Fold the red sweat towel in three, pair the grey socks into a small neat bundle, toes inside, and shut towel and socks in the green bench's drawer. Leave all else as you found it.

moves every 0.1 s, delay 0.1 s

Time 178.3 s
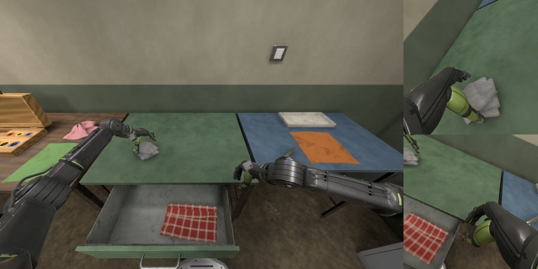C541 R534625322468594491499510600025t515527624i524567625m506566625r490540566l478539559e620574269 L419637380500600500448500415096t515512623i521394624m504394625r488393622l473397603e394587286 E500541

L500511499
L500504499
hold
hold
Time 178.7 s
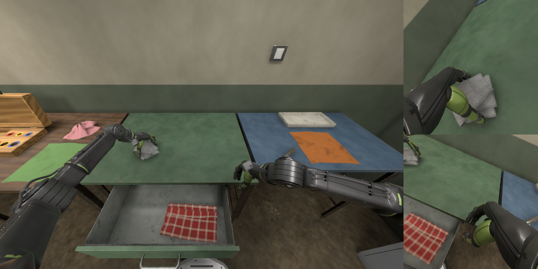C541 R534625322468594491499510600025t515527624i524567625m506566625r490540566l478539559e620574269 L419643380500600500448500415096t515512623i521394624m504394625r488393622l473397603e396589286 E500541

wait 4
L500500499
L500501499
L501502499
L501501499
L500501499
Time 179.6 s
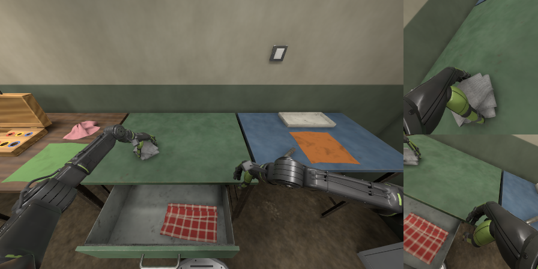C541 R534625322468594491499510600025t515527624i524567625m506566625r490540566l478539559e620574269 L419644380500600500448500415096t515512623i521394624m504394625r488393622l473397603e396590286 E500541

L500501499
hold
hold
hold
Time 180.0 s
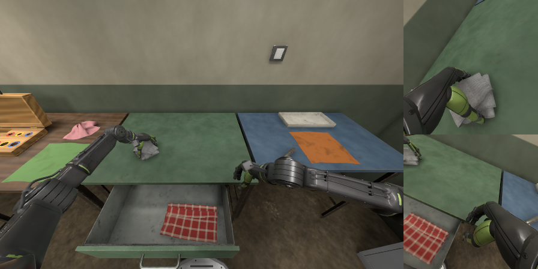C541 R534625322468594491499510600025t515527624i524567625m506566625r490540566l478539559e620574269 L419645380500600500448500415096t515512623i521394624m504394625r488393622l473397603e396590286 E500541

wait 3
Lt500483501i500511501m500513500r500512500l500510505
hold
Lt500485501i500513500m500513500r500511500l500510504
Lt500486500i500511500m500512500r500511500l500511502
Lt500486500i500512500m500512500r500511500l500511501
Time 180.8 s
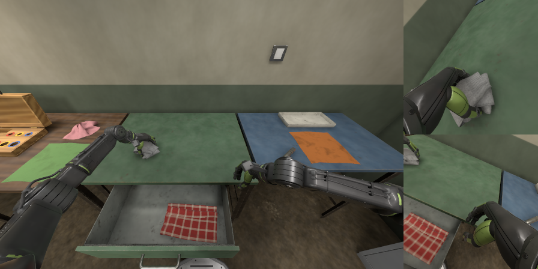C541 R534625322468594491499510600025t515527624i524567625m506566625r490540566l478539559e620574269 L419645380500600500448500415075t515496624i521407625m504407625r488405622l473407608e396590286 E500541

Li500512500m500512500r500511500l500507500
Lt500497500i500510500m500510500r500511500l500506500
Lt500498500i500505500m500505500r500505500
Lt501496500i500503500m500501500r500507500l500505500
